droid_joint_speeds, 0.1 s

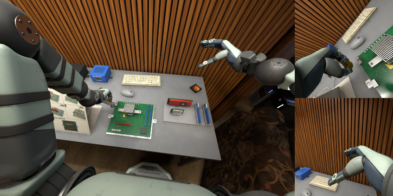R joints 143 68 49 120 12 3 -15, 529 -148 398, 26 82 -50, 94 -8 34, 81, tips 13 -10 103, 18 89 104, 3 90 105, -11 90 102. L joints 141 6 -11 131 -6 29 -8, 460 268 113, 4 1 -100, -99 -9 -4, 16, tips 13 -24 105, 21 -54 106, 6 -51 105, -8 -36 47. Torso joints 727. Base. Head 7 54. Camera 126 9 650, 58 7 -81, 12 -99 0

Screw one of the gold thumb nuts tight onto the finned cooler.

[0.00, 0.00, 0.00, 0.00, 0.00, 0.00, 0.00, 0.00, 0.000, 0.000, 0.000, 0.000, 0.000, 0.000, 0.000, 0.000, 0.000, 0.000, 0.000, 0.000, -0.20, -0.69, 0.45, 0.02, 0.86, 0.04, 1.75, 0.98, 0.000, 0.000, 0.000, 0.000, 0.000, 0.000, 0.000, 0.000, 0.000, 0.000, 0.000, 0.000, 0.000, 0.000, 0.000, 0.00, 0.00, 0.00]
